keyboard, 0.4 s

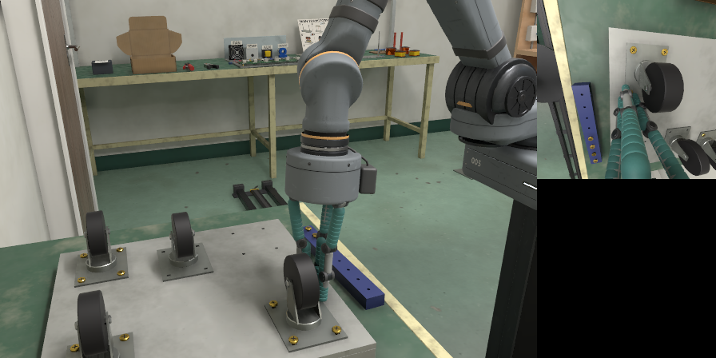R 59 389 577, -6 99 -13, -43 -14 -89, 16. Base. Camera 1215, -1 36 93, 100 2 0

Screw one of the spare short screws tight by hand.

> d1 e2 x16
